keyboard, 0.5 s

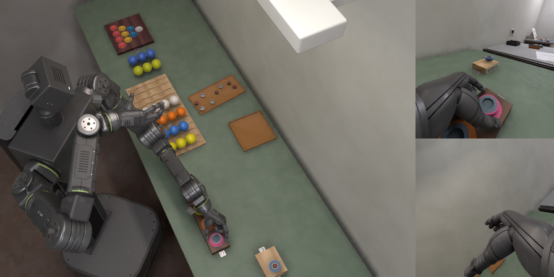R -222 1144 844, 35 28 90, 93 4 -37, 81, tips 13 -10 103, 18 89 104, 3 90 105, -11 90 102, -24 88 86. L -23 1691 608, -3 72 -69, -99 4 9, 39, tips 13 -4 105, 13 -74 106, 5 -36 62, -8 -34 56, -18 -32 50. Base. Camera 1729, -3 85 52, 100 3 0

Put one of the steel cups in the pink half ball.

L> r41 x1 thumb 0 1 0
